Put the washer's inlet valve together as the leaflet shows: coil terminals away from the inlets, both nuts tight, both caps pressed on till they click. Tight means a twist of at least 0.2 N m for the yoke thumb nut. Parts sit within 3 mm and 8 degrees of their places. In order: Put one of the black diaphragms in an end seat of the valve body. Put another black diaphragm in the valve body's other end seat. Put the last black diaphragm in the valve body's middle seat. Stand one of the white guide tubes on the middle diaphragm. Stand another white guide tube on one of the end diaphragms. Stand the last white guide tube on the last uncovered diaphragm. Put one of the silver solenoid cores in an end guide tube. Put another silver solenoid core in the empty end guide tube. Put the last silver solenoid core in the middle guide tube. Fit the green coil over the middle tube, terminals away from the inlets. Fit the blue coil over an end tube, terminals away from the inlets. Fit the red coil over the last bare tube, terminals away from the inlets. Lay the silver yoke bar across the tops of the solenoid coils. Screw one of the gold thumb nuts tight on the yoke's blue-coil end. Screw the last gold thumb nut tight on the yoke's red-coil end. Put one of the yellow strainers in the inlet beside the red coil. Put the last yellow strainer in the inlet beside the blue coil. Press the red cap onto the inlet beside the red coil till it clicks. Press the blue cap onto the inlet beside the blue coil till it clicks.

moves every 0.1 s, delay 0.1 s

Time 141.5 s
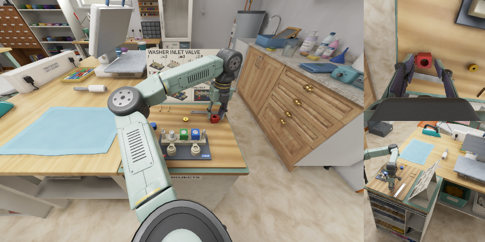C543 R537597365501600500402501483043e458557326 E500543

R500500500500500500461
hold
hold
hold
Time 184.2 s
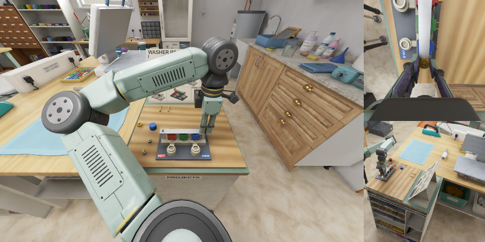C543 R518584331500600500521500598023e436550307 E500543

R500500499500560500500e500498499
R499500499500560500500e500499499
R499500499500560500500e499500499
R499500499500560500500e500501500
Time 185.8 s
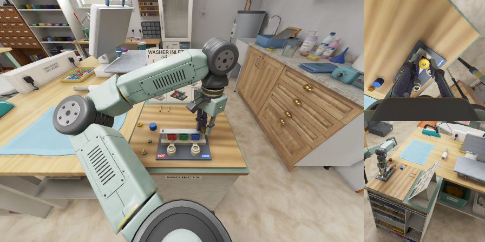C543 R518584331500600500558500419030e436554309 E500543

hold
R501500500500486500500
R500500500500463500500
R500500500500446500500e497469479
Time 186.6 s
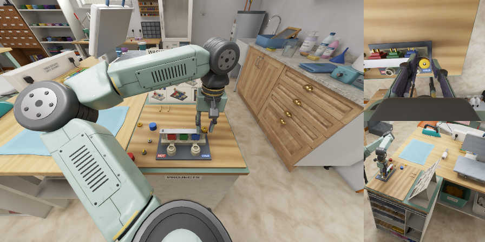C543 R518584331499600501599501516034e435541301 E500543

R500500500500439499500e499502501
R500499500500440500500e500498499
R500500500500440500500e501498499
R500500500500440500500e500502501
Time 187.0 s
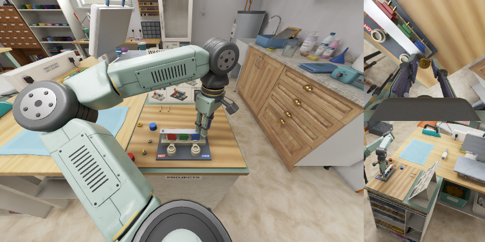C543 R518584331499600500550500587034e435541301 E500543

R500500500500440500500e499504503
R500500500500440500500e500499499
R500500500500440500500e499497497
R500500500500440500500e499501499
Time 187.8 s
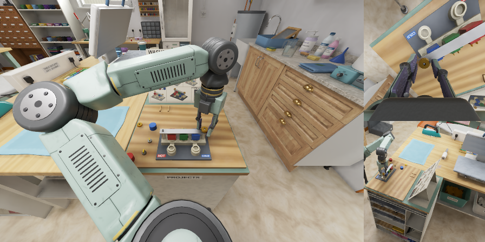C543 R518585331500600499405500532034e435541301 E500543

R500500500500440500500e499500499
R500500501500439500500e500499499
R500500500500440500500e500501500
R500500500500440500500e499502501
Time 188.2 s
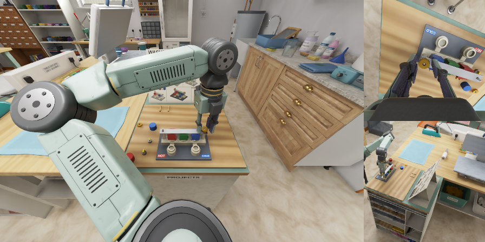C543 R518584331501600500415500447034e435541300 E500543

R500500500500440500500e500496497
R500500500500453500466
R500500500500477500500
R500500500500494500500
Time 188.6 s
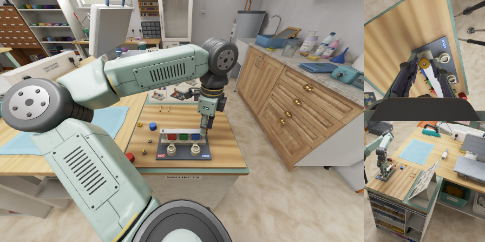C543 R518584331500600500463500407029e435538298 E500543

R500500500
hold
hold
R500500500500513500500
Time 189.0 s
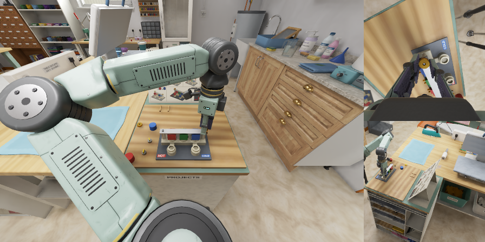C543 R518584331501600500464500407024e435538298 E500543

R500500500500537500500e499523517
R500500500500554500500
R500500500500559500500e501528520
R500500500500560500500e501518512
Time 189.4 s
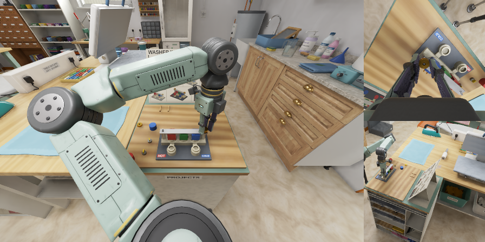C543 R518585331500600500414500450023e435548305 E500543

R500500500500560500500e500507504
R500500499500560500500e500499499
R500500499500560500500e500500500
R500500499500560500500e500500500
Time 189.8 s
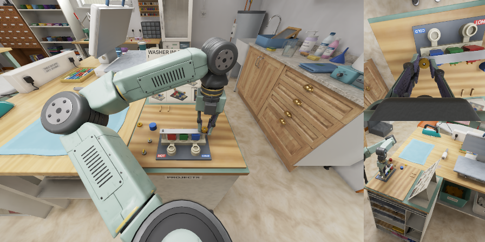C543 R518584331500600500406500533023e435550307 E500543

R500500499500561500500e501500501
R500500499500560500500e500500500
R500500499500561500500e500497498
R500500499500561501500e501500501
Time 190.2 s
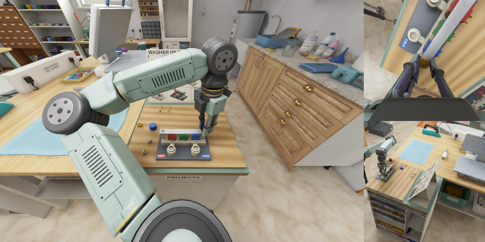C543 R518584331500600500466500594023e435550306 E500543

R499500499500562501500e501500501
R499500499500561500500e500499499
R499500499500560500500e500499499
R499500499500560501500e501497499
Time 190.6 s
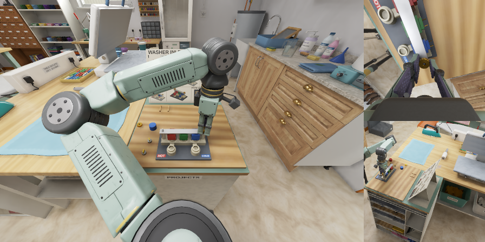C543 R518585331500600500551500586023e435550307 E500543

R499500499500561501500e501501501
R499500499500561501500e500501501
R499500500500561500500e499498498
R499500500500561500500e499498498
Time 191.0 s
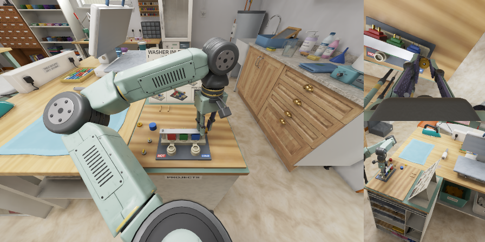C543 R518585331500600500599500516024e435550307 E500543

R499500501500561501500e500498499
R500500501500562501500e500502502
R500500500500562500500e501509506
R499500500500547500500e499505502
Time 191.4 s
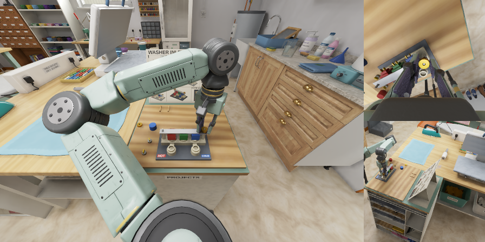C543 R518585331500600500575500434024e435551308 E500543

R499500500500525500500
hold
hold
R500500500501501500511
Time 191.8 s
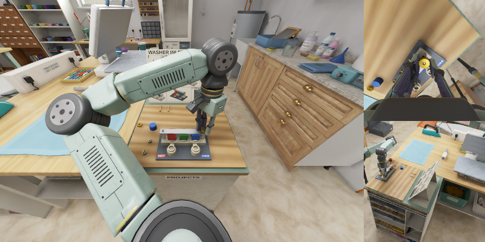C543 R518585331500600500559500419023e435552307 E500543

hold
hold
hold
hold
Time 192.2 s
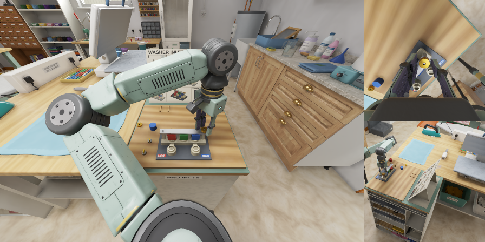C543 R518585331500600501558501419035e435552307 E500543

hold
R499488501500497500500
R495477502500492500500e501484492
R485474505500477500500e495478481
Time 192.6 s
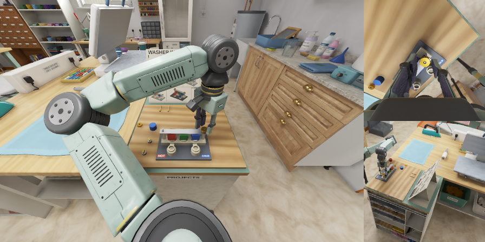C543 R517580331500600501562501422035e436549306 E500543

R474478509499461500510e488477471
R468486511499453500500e485479466
R467494511500451500500e486481465
R467500512500449500500e488483465
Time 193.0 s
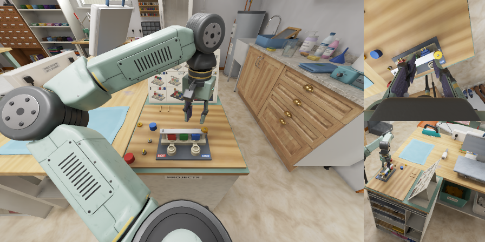C543 R505574335500600500597500474045e430540293 E500543

R468502511500450500500e489493474
R468504511500451500500e489500480
R468505511500451500500e490500481
R468507511500451500500e490504485
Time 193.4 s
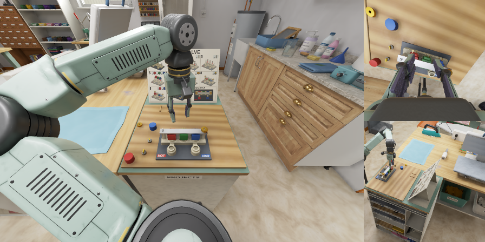C543 R492575340500600500589500545045e426538283 E500543

R467508512500449501500e492501484
R466509512500449501500e491506487
R468509511501451501500e492504487
R468511511501451500500e492506489
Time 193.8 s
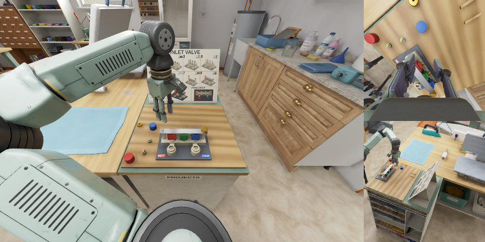C543 R478579345500600500536500593045e422540277 E500543

R467512511500449500500e493506489
R466513511500449500500e495502488
R467514511500450500500e494507492
R468514511500450501500e494507494
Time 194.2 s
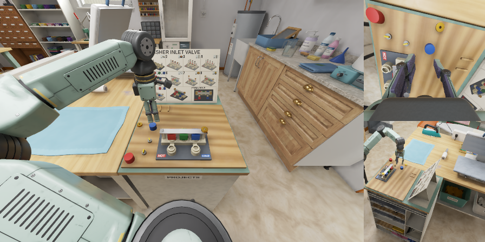C543 R462585350501600500456501590045e419542273 E500543

R468517511500450500500
R469517511501453501500e495507495
R472517509501457501500e494512498
R477518508500464500500
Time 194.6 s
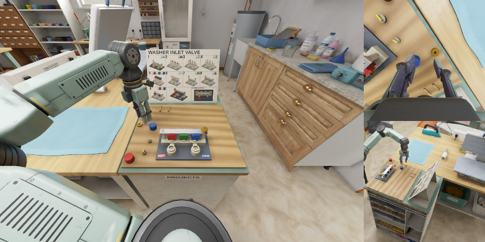C543 R450592354500600500409500543045e417546271 E500543

R482517506500473500500
R489512504500484501500
R495509502501492501500
hold
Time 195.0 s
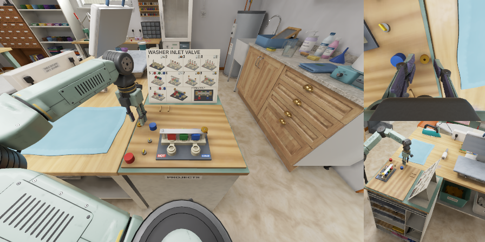C543 R445597356500600500403500523045e417547271 E500543

R500502500500499500500
hold
R500500500
hold
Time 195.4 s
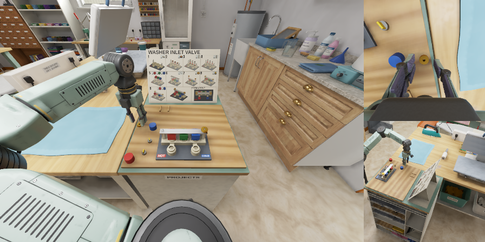C543 R445597356500600500402500522045e416547271 E500543

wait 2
R500503500
R500506500
R500510500
R500511500
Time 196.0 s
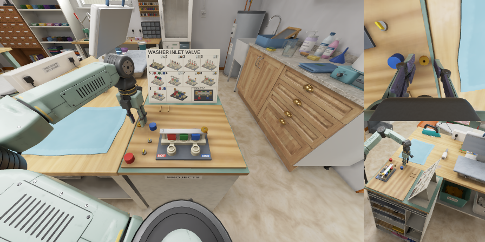C543 R445600356500600500402500522045e416548271 E500543

R500509500
R500506500
hold
hold
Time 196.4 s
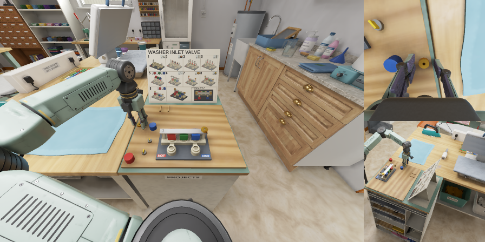C543 R445603356500600500402500522045e416549271 E500543

R500500500500500500460
R500500500500500500460
R500500500500500500460
R500500500500500500461
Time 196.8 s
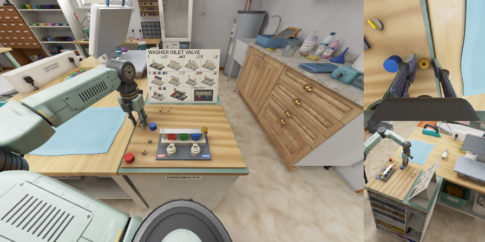C543 R445603356500600500402500522032e416549271 E500543

hold
hold
hold
hold
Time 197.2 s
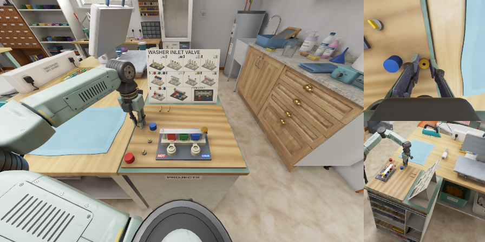C543 R445603356500600500402500522024e416549271 E500543

hold
hold
R504490497500495500500
R508479494500487500500
R516471488500474500500e502491494
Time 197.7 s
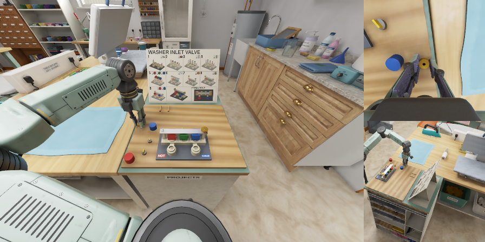C543 R447598355500600500401500513023e417546270 E500543

R522470483500463500500e500496495
R526472480500456500500e502493494
R527475479500454500500e503493496
R529478479499453499500e501498499
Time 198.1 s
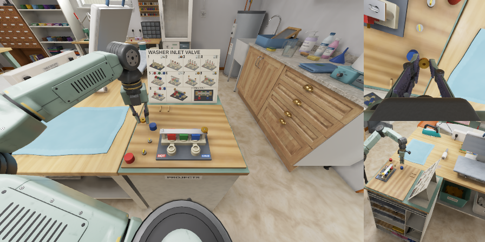C543 R457586347499600501411500455023e417543267 E500543

R527481480499455499500e500501503
R527484480499454499500e500501503
R527486479500454499500e502497501
R526489480499457500500e502497502
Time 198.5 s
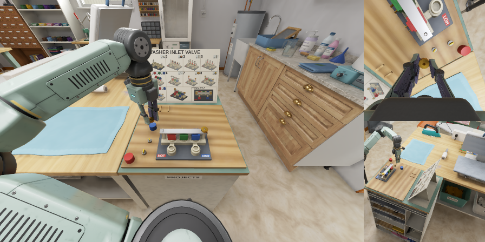C543 R469579338500600501458501409023e417543267 E500543

R524493482499460500500e502498504
R521499486499466499500e501500504
R515504489500474499500e500499500
R509507493500484499500e500499498
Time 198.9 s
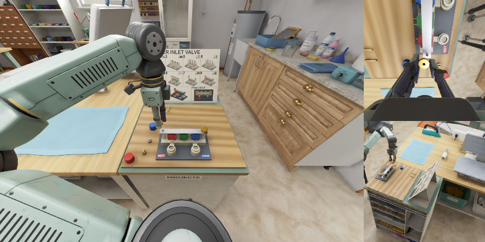C543 R478578332500600500506500400023e418542268 E500543

R504506497500493500500e500499498
R501504499
hold
hold
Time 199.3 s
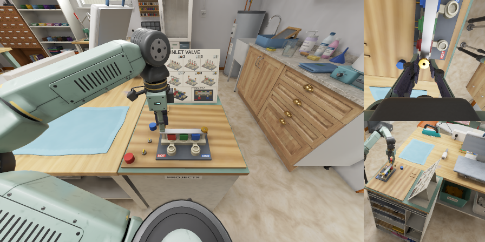C543 R479580331500600500512500401023e418542268 E500543

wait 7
R501501500
R501502500
R500502500
R500503500
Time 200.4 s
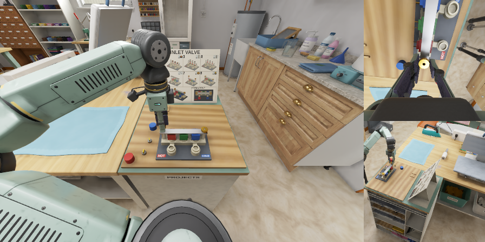C543 R479581331500600500512500401023e418542268 E500543

R500504500
R500506500
R500507500
R500505500
